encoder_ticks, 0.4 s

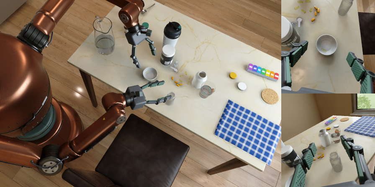R joints 73 -2 -39 73 -156 40 19, 678 390 189, 59 77 -24, 79 -61 0, 70. L joints -33 86 44 105 -81 62 -14, 504 534 130, 51 -14 -85, -26 -97 0, 106. Torso joints 247. Camera 781 -117 1209, -17 39 -91, 86 50 6
2875,2031,1610,2882,269,2504,2263,70,1670,3021,2552,3238,1123,2749,1894,106,247

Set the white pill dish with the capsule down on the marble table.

2875,2030,1610,2882,268,2505,2264,70,1668,3018,2565,3239,1125,2763,1892,106,246
